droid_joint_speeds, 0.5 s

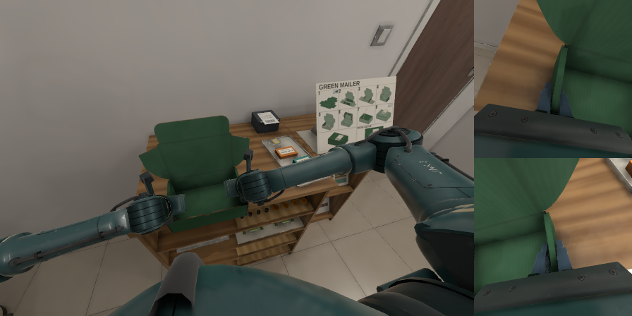R joints 75 40 -102 123 -153 79 -84, 459 -119 45, 64 1 -77, -1 -100 -2, 15. L joints 59 38 -87 121 22 -83 85, 455 104 29, 63 -2 -78, -1 -100 2, 9. Torso joints 364. Base. Head -15 42. Camera 110 -22 499, 72 -19 -67, -26 -97 0

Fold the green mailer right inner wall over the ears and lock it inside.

[0.00, -0.01, 0.00, 0.00, 0.01, 0.01, 0.00, 0.95, 0.00, 0.00, 0.00, 0.00, 0.00, 0.00, 0.00, 0.93, 0.000, 0.000, 0.000, 0.000, 0.00, 0.00]
